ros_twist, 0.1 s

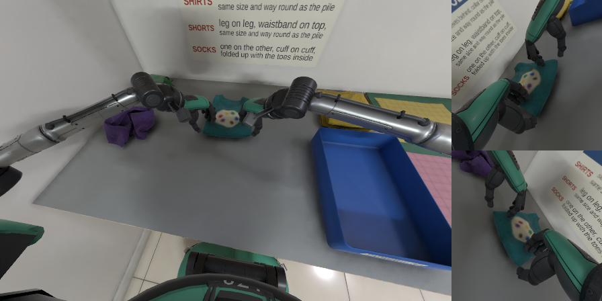R 536 -1 51, 8 5 -100, 78 62 9, 41, tips 15 19 124, 21 75 125, 4 75 125, -13 76 122, -27 78 109. L 531 152 51, 7 -5 -100, -79 60 -9, 41, tips 15 -19 125, 21 -75 126, 4 -75 125, -13 -76 122, -28 -78 109. Base. Head 9 43. Camera 170 12 430, 56 11 -82, 15 -99 -3

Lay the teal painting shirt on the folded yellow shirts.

right_twist: {linear: {x: 0.004, y: 0.001, z: -0.067}, angular: {x: 0.00, y: 0.00, z: 0.00}}
right_gripper: {position: 0.041}
right_thumb: {thumb_x: 0.000, thumb_y: 0.000, thumb_z: 0.000}
right_index: {index_x: 0.000, index_y: 0.000, index_z: 0.000}
right_middle: {middle_x: 0.000, middle_y: 0.000, middle_z: 0.000}
right_ring: {ring_x: 0.000, ring_y: 0.000, ring_z: 0.000}
right_little: {little_x: 0.000, little_y: 0.000, little_z: 0.000}
left_twist: {linear: {x: 0.005, y: -0.002, z: -0.065}, angular: {x: 0.00, y: 0.05, z: 0.00}}
left_gripper: {position: 0.041}
left_thumb: {thumb_x: 0.000, thumb_y: 0.000, thumb_z: 0.000}
left_index: {index_x: 0.000, index_y: 0.000, index_z: 0.000}
left_middle: {middle_x: 0.000, middle_y: 0.000, middle_z: 0.000}
left_ring: {ring_x: 0.000, ring_y: 0.000, ring_z: 0.000}
left_little: {little_x: 0.000, little_y: 0.000, little_z: 0.000}
cmd_vel: {linear: {x: 0.000, y: 0.000}, angular: {z: 0.00}}
head: {pan: 0.00, tilt: 0.00}
